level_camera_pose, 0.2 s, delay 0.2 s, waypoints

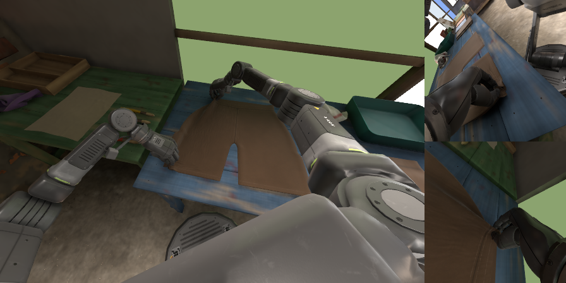R 40 531 644, 3 99 10, -90 -2 44, 0, tips 15 47 120, 19 63 125, 3 61 125, -12 56 122, -27 58 109. L -161 523 254, 1 100 -1, -97 1 25, 0, tips 18 -49 120, 18 -62 126, 4 -56 124, -13 -52 122, -27 -55 109. Base. Head -22 52. Camera 1334, 2 83 56, 100 -3 0
R510633411503599510410498544000t500500500i500500500m500500500r500500500l500500500 L460631314501600499403501525000t500500500i500500500m500500500r500500500l500500500 B500500500 E500500

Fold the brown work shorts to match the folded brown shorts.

R511628411504599510410500544000t505527484i501476491m501488495r500498500 L462623313500600500403500524000t503474484i501527489m501508495l500501500
